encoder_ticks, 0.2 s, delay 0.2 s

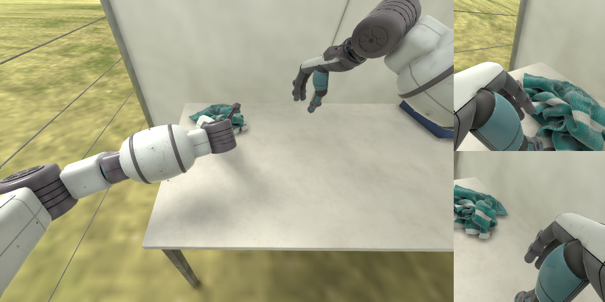R joints 97 56 -52 112 63 -81 33, 752 -250 236, 1 0 -100, 97 25 1, 50, tips 21 23 153, 30 93 155, 6 93 155. L joints 89 31 -75 108 8 -92 143, 825 33 61, 61 -35 -71, -50 -86 0, 40, tips 21 -28 153, 30 -88 155, 6 -88 155. Torso joints 393. Base. Head 0 46. Camera 231 0 544, 70 0 -72, 0 -100 0
3151,2690,1459,3325,2767,1131,2428,50,21,23,153,30,93,155,6,93,155,3059,2400,1195,3272,2143,1002,3677,40,21,-28,153,30,-88,155,6,-88,155,393,0,0,2048,2048,2570

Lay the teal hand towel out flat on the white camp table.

3150,2690,1459,3325,2767,1132,2427,50,21,23,153,30,93,155,6,93,155,3055,2391,1194,3254,2137,1012,3676,40,21,-28,153,30,-88,155,6,-89,154,392,0,0,2048,2049,2570
